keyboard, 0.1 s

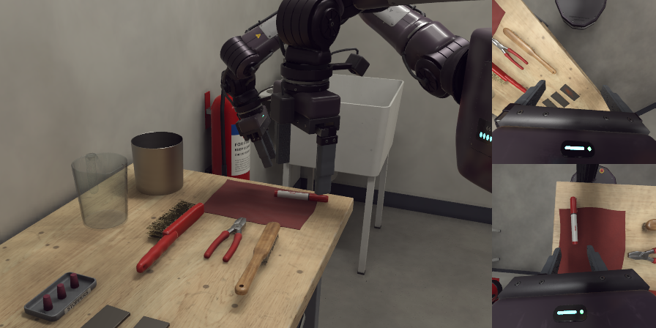R 61 478 1215, 37 92 -8, -23 0 -97, 50. L 82 293 702, 0 100 0, 39 0 -92, 110. Camera 582, 0 38 93, 100 -1 0

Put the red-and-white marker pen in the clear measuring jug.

R> d4 f12 s1
